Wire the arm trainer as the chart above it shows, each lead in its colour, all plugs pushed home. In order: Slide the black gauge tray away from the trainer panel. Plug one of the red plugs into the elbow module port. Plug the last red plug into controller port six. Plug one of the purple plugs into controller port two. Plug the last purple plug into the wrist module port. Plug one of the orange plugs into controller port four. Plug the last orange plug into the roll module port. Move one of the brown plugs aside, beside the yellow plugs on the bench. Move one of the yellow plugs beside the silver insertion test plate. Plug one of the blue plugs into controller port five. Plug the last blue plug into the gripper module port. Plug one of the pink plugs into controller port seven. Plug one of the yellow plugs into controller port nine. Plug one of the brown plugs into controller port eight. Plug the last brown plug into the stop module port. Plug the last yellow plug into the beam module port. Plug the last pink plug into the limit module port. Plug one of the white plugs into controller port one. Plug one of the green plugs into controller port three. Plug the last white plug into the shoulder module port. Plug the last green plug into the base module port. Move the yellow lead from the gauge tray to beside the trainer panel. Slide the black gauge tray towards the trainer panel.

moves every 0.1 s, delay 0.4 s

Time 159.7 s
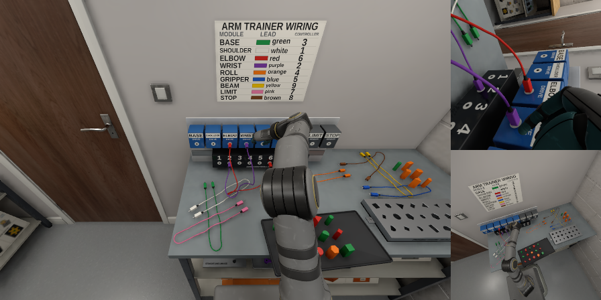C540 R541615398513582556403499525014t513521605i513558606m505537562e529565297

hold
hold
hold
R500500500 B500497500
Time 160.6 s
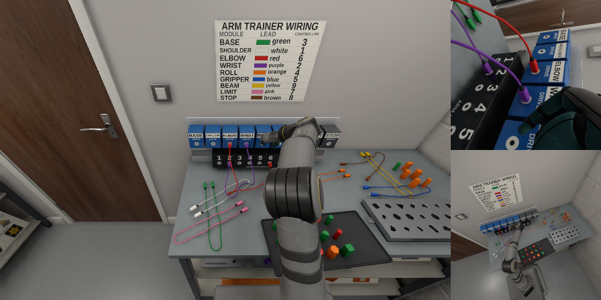C540 R547616397518582555406499533014t513521605i513558606m505537562e531564296

B502436501
B501439500
B501446500
B501456500
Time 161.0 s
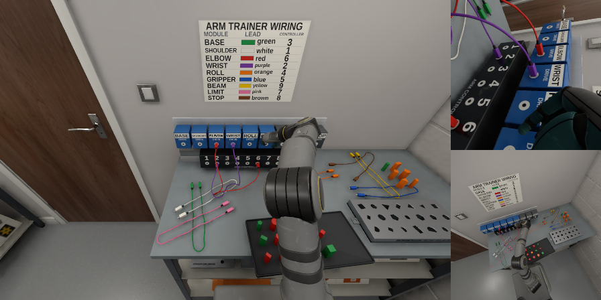C540 R547616397518582555406499533014t513521605i513558606m505537562e530564297

B501470500
B501485500
hold
hold
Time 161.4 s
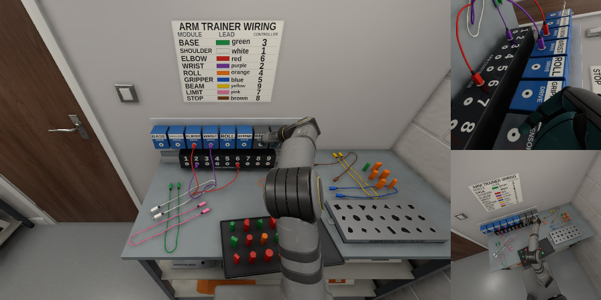C540 R546616397517582555405498533014t513521605i513558606m505537562e529564297

hold
hold
R511504500500505500500
R522510499500510500500
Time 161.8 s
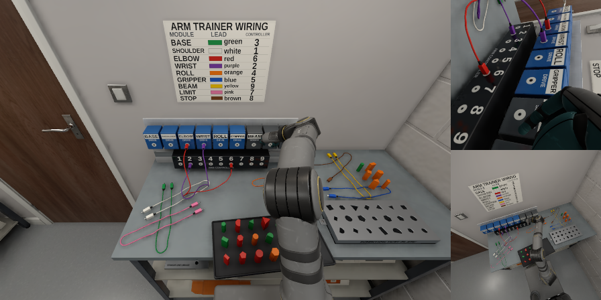C540 R546616397518582555405498533014t513521605i513558606m505537562e529564296

R538520499500517500500
R550529500500523500500
R560538501500528499500
R565543502500531499500
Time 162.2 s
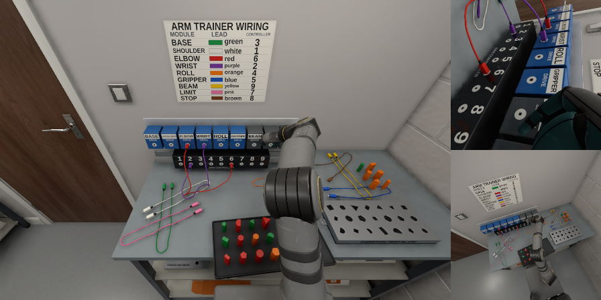C540 R549617397520582554407499536014t513521605i513558606m505537562e530564296

R568546502500532499500
R569548502500532499500
R569549503500532499500
R568549504500532498500
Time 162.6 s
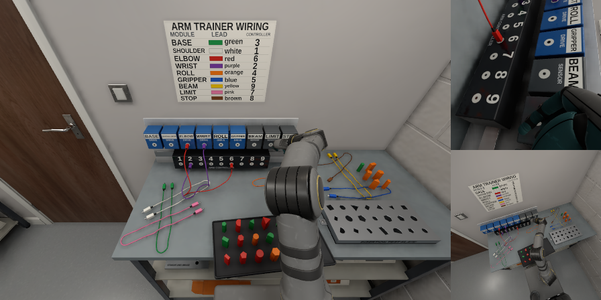C540 R567628397534582546421499561014t513521605i513558606m505537562e531566300

R564547504500530498500
R558543504500527499500
R546534503500522499500
R535525502501517499500
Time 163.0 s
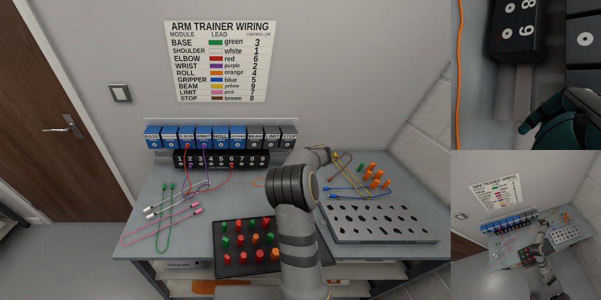C540 R590644397549582531447500585014t513521605i513558606m505537562e534574308

R520514502501510499500
hold
hold
hold
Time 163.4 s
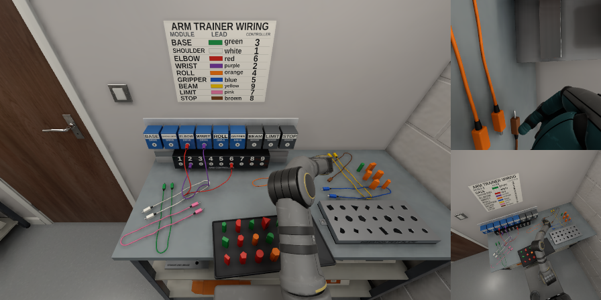C540 R607656397556581516472501596014t513521605i513558606m505537562e539585315

hold
R493504495500502500500e491499500
R486508491500504500500e485497498
R484511490
R487511492500503500500
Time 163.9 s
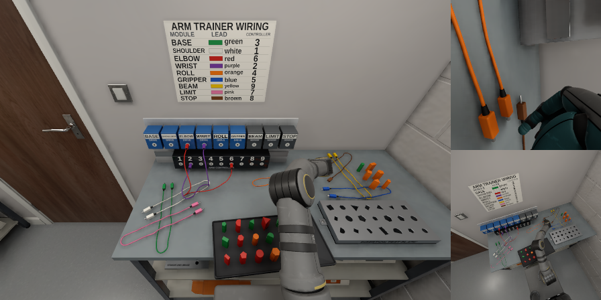C540 R609658398557581514476500597014t513521605i513558606m505537562e540587316

R493510494
R497509495
R500506494
R502502493
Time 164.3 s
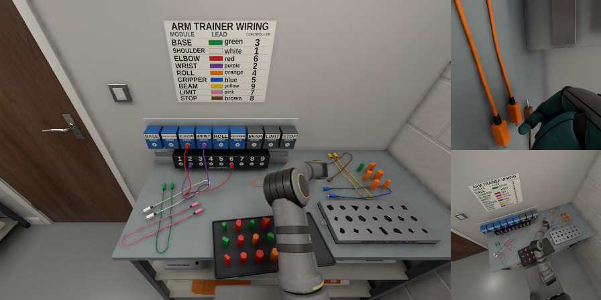C540 R605661395558581512479500598014t513521605i513558606m505537562e535586316

R503496493
R505490496i501498499
R509485503
R512485508i500499500
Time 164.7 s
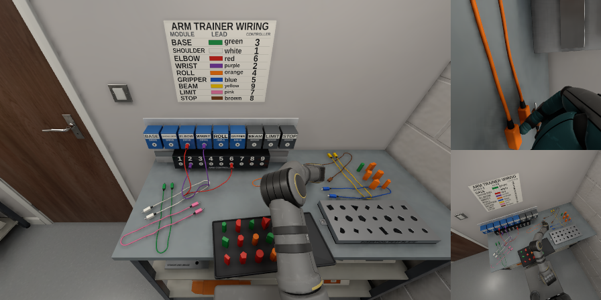C540 R604663394558581512480500598014t513521605i512559606m505537562e534586316

R511489508
hold
hold
hold
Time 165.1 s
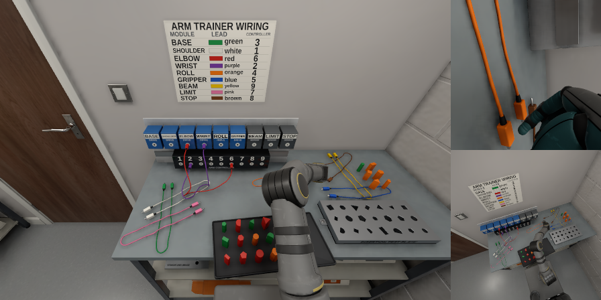C540 R606659393558581512480500598013t513521605i513557605m505537562e536584315

hold
R495504499500502500500
R491509498500504500500
R489513497500505500500
R491515498
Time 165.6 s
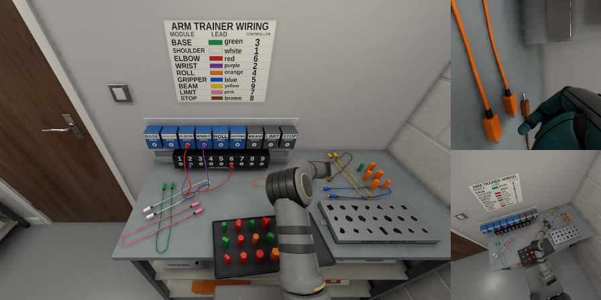C540 R608658394558581512480500598013t513521605i513557606m505537562e537584315

R495515498
R497513499
hold
R499504500
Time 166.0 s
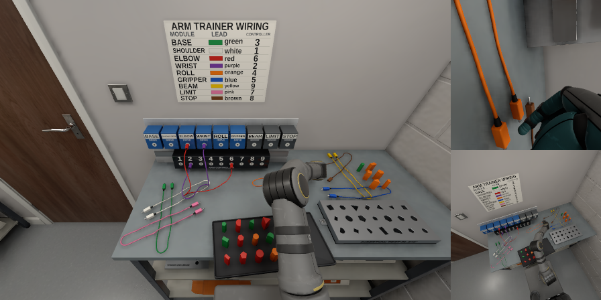C540 R605661394558581509484500599013t513521605i513557606m505537562e535585315

hold
hold
hold
Rt500503500i500496500
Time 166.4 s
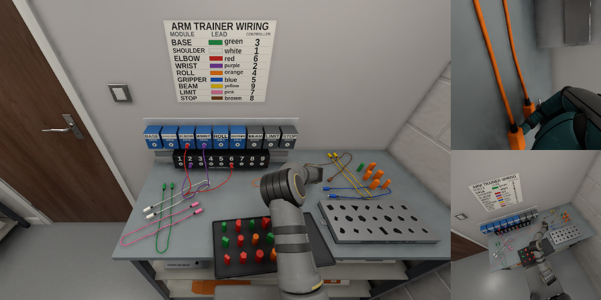C540 R604664393558581509485500599013t513521605i513557606m505537562e534587316

Rt500506500i500494500
Ri500494500
Rt500506500i500493500
Rt500505500i501493500
Rt500505500
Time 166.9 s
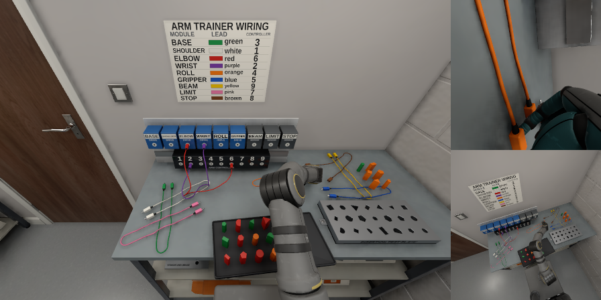C540 R604665393558581509485500599010t513523605i513555606m505537562e534587316

R501500500t500505498i501494497
Rt501510496i502489495m500499498
Rt501508497i501491497m500500497
Rt501507498i501494498
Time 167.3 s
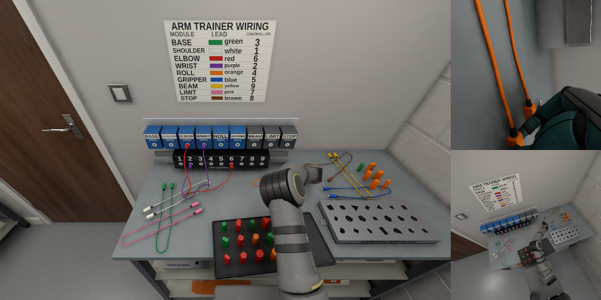C540 R604665394558581509485500599003t513528605i513550607m505537562e534587316

Rm500500497
hold
Rm500500497
hold
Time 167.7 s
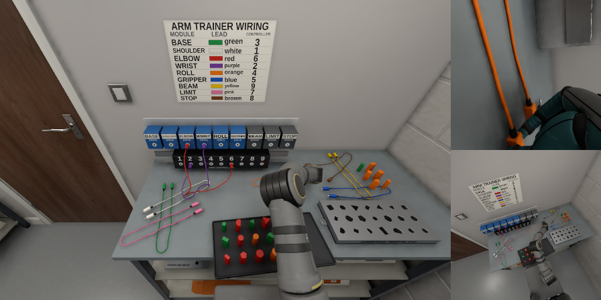C540 R604665393558581509485500599003t513528605i513549606m505537559e534587316

hold
R499489497500497500500
R497479494500494500500
R494474489500488500500
R491477484500484499500
R489481481500480499500e496480487
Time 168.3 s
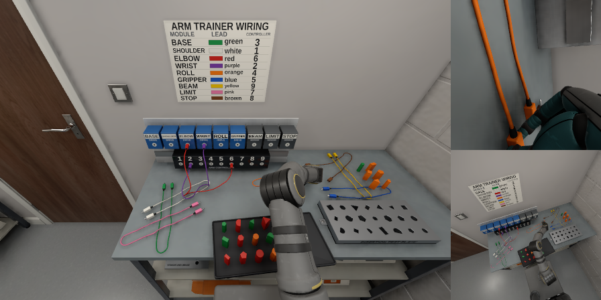C540 R604665393558581509485500599003t513528605i513549605m505537556e534586316

R486484480500478499500t501508498i501493498m500500498
R485485479500478500500t501510497i501491497
R484485479500478500500t502511497i502490497m500500498
R482486479500478500500t502512496i502488496
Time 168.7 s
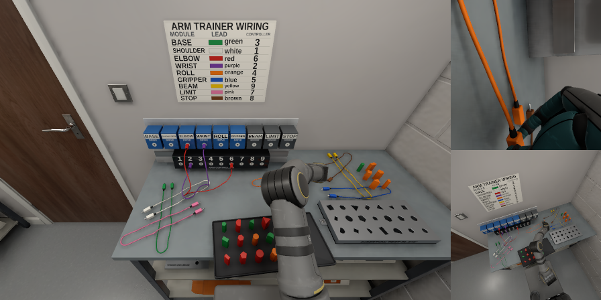C540 R602657390557580517472500596003t513528605i513549605m505537556e533579312

R481486479500477500500t502513495i502487495m500501499
R479487479500477500500t502514495
R478487479500477501500
R476488480499478501500
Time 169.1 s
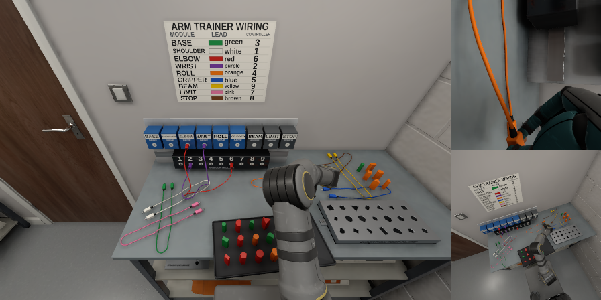C540 R597653385553580529452500588002t513528604i513549605m505537554e533575308

R475488480499478501500
R474489481499477500500
R472489482499477500500e499491488
R470489485500477500500e498492489
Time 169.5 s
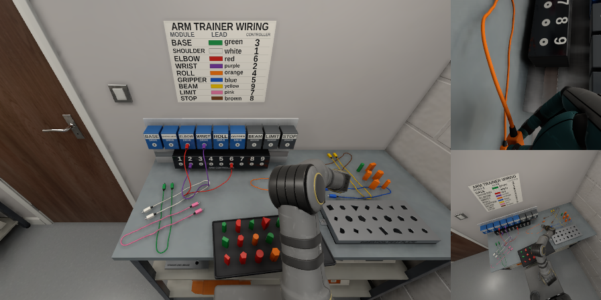C540 R589648378542579543429500570002t513529604i513549605m505538553e535568302

R467490487499478500500e497493490
R464490491499477500500e497493491
R461490494499477500500e496494492
R458490497500477501500e495496493
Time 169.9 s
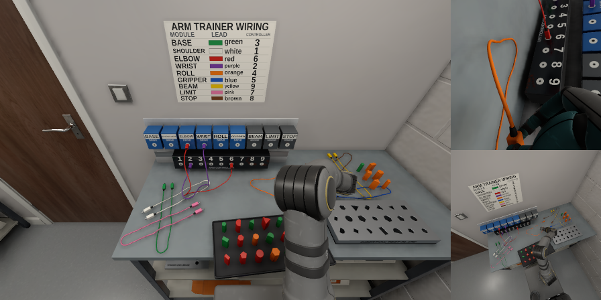C540 R581645373532580551415500553002t513529604i513549605m505538553e535565298

R456491500500478501500t501511496i502489496m500500499
R453491501500478501500t500507498i501493498
R450492502499478500500t500506498i501494498m500499500
R445491503500478500500m500499501
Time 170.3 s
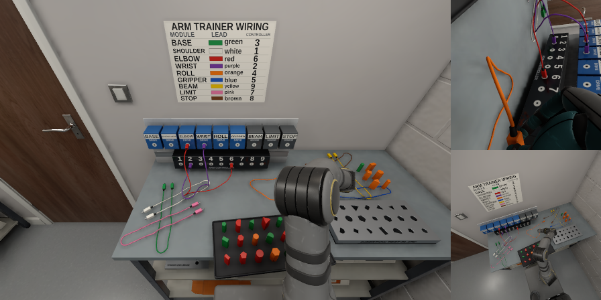C540 R567641369516580558404501527002t513529604i513549605m505538553e533562294

R442492505500479500500m500499502
R440493506500481500500
R439495507500484500500
R438496508500488501500
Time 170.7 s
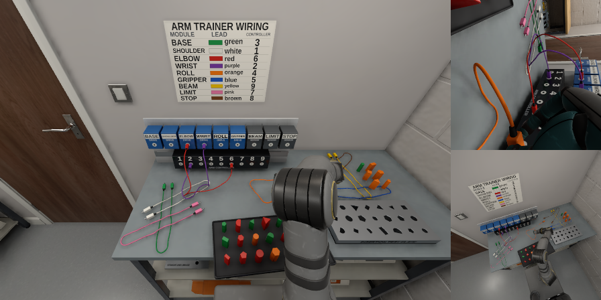C540 R554638369503580560400500505003t513528604i513549606m505538553e532561293

R437499510
R439504515e480506500
R440509520500501500500e477510505
R444514525500503500500t501507498i501493498
